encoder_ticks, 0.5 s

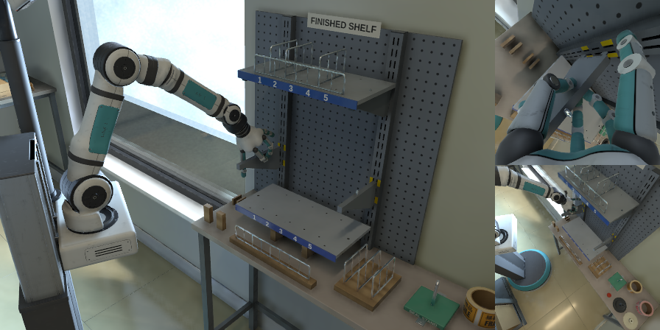R joints -14 16 111 -3 15 85, 677 149 269, 60 13 -79, 34 -94 10, 11, tips 0 -16 146, 89 -29 145, 7 10 145, -7 10 146, -97 -32 142. Torso joints 688. Base. Camera 54 -1169 988, 35 82 -46, 92 -39 0
1891,2230,3315,2009,2218,3017,11,0,-16,146,89,-29,145,7,10,145,-7,10,146,-97,-32,142,688,0,0,2048

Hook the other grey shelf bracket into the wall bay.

1897,2265,3259,2091,2254,2914,8,0,12,125,89,-29,146,5,-10,133,-4,-12,132,-99,-32,141,688,0,0,2048
